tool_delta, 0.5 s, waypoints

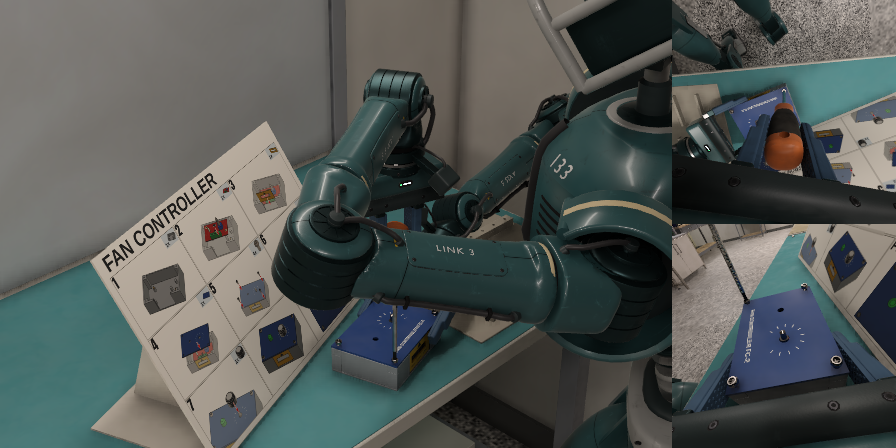R 70 903 1304, -46 39 -80, -87 0 50, 100. L 59 724 1200, 0 100 -2, -90 -1 -44, 33. Base. Camera 1783, -1 49 87, 100 2 0

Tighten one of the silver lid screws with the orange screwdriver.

R500500500500500500490 L500500497501500511467 B500500500
